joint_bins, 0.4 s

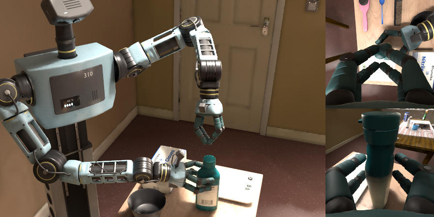R joints 28 -9 -53 69 34 -16 72, 521 247 1011, 53 82 -21, 84 -54 0, 49, tips 19 -31 130, 19 34 131, -19 33 131, -19 -32 131. L joints -42 124 43 105 -66 60 -113, 518 247 1164, 27 -21 -94, -84 -52 -12, 0, tips 19 6 131, 19 -8 131, -19 -8 130, -19 7 130. Torso joints 810. Camera 1217 -472 1795, -70 54 -46, 61 79 -1

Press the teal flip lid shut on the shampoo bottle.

101 151 139 184 115 104 133 255 128 107 129 128 147 128 128 148 128 128 108 129 144 125 132 124 138 147 124 254 128 172 127 128 84 128 128 85 128 128 172 127 128
